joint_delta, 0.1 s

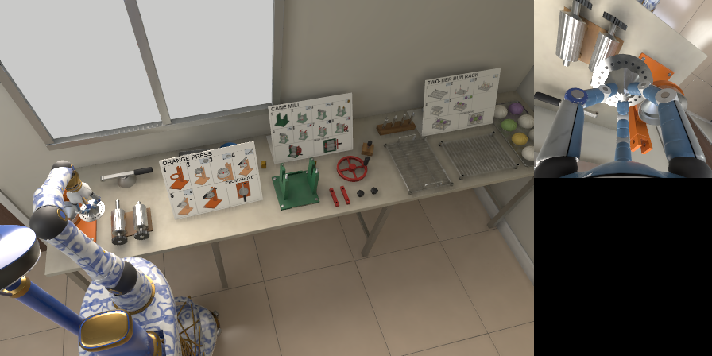R joints -67 19 -57 111 18 60 -85, 431 129 221, -1 0 -100, 5 100 0, 19, tips 0 -17 146, 15 8 146, -15 9 146. Torso joints 535. Base. Camera -541 -364 1621, 55 -14 -83, -25 -97 0

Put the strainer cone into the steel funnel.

R496542533429529536512485t500515493i481490489m519489488 B500500500
